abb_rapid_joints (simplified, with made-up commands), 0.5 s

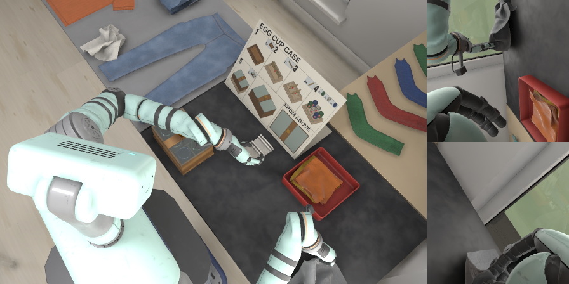R joints 17 14 -18 98 28 -134 133, 438 -273 103, 1 -3 -100, 35 -94 3, 0, tips 14 36 103, 18 49 105, 4 48 104. L joints 26 43 -45 119 42 -49 -29, 450 79 203, 77 -3 -64, 3 100 -1, 37, tips 13 -15 104, 18 -64 105, 3 -64 105. Torso joints 341. Base. Camera 87 -229 1228, 24 36 -90, 82 -57 0
T_ROB_R: MoveAbsJ [16.9,13.7,-18.5,98.2,27.5,-134.3,133.4], v10, fine, tool0;
T_ROB_R: g_MoveTo 0.0;
T_ROB_R: Set_thumb [14.3,36.0,102.9];
T_ROB_R: Set_index [17.9,48.5,104.9];
T_ROB_R: Set_middle [3.6,48.4,104.2];
T_ROB_L: MoveAbsJ [26.4,42.9,-44.9,119.2,42.3,-49.3,-29.0], v10, fine, tool0;
T_ROB_L: g_MoveTo 37.1;
T_ROB_L: Set_thumb [12.7,-14.5,104.3];
T_ROB_L: Set_index [17.8,-64.3,105.5];
T_ROB_L: Set_middle [3.2,-64.2,105.4];
Set_torso [340.7];
Set_base [0.0,0.0,0.0];

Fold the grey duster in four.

T_ROB_R: MoveAbsJ [16.7,13.4,-18.4,99.5,27.7,-135.1,132.4], v20, fine, tool0;
T_ROB_R: Set_thumb [14.7,47.7,98.0];
T_ROB_R: Set_index [17.4,38.9,101.4];
T_ROB_R: Set_middle [3.9,45.2,102.9];
T_ROB_L: Set_thumb [12.7,-14.3,104.3];
T_ROB_L: Set_index [17.8,-63.5,105.5];
T_ROB_L: Set_middle [3.3,-64.2,105.4];
Set_base [0.0,0.2,0.0];
